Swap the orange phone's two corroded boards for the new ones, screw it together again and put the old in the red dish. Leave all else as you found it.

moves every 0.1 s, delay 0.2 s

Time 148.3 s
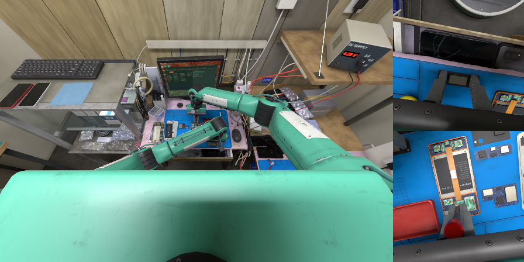C560 R503683371499597475400500502006e573601330 L531692337500600500400500501038e447640295 E500560

hold
hold
hold
hold
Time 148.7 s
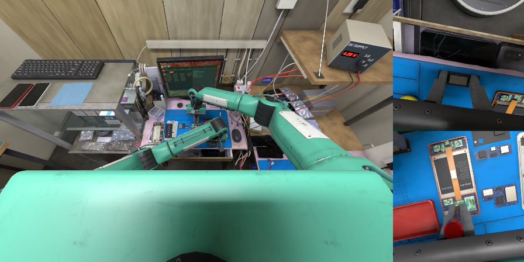C560 R503683371499597475400499502006e573601330 L531692337500600501400500501038e447640294 E500560

hold
L500495499
L498490500
L491486506
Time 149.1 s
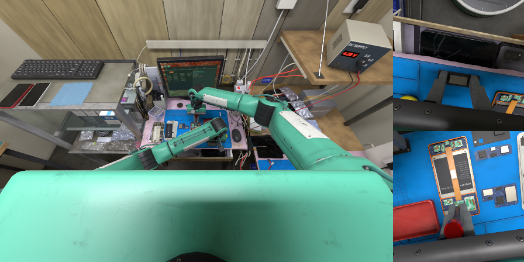C560 R503683371499597475400499502006e573601330 L531691337500600501400500501038e447640294 E500560

L481485513502500500478
L468488523504500500500
L459494529504500500500
L455497531504499500500
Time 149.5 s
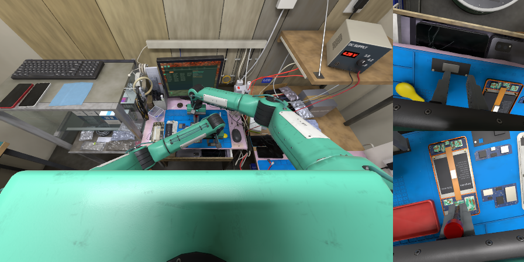C560 R503683371499597475400499502006e573601330 L523686342500600503400500501016e441639297 E500560

L459497528504499500500
L468497522504500500500e476492506
L478497515503500500500
L489498507
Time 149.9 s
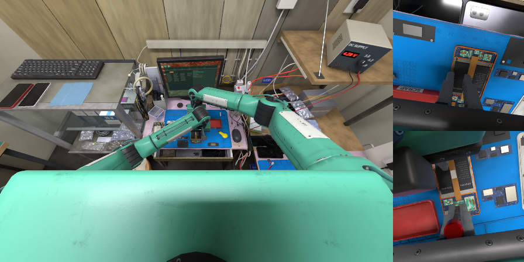C560 R503683371499597474400500502006e573601329 L506685354500600509400500500016e428636299 E500560

hold
hold
hold
L500505500
L500510500
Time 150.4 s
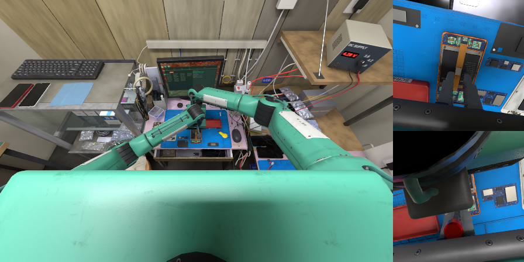C560 R503683371499597475400500502006e573601329 L504685356500599510400500500016e426636299 E500560

L500511499
L501509499500501500500
L501507499
L500504499
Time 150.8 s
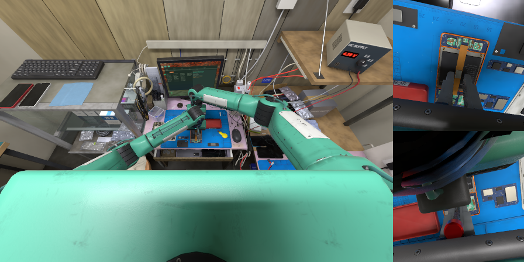C560 R503683371499597474400500502006e573601329 L504689357500600510400500500016e426636298 E500560

hold
L500500500
L500500499500500500491
hold
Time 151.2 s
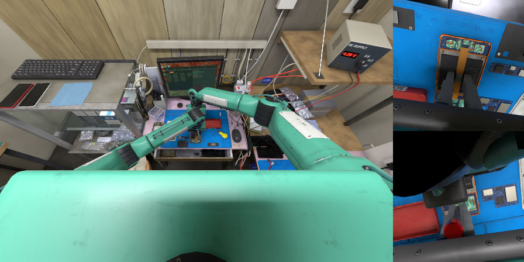C560 R503683371499597474400500502006e573601329 L504691357500600510400500500016e427637298 E500560

hold
hold
L500499500500500500496
R500502499
R501504498
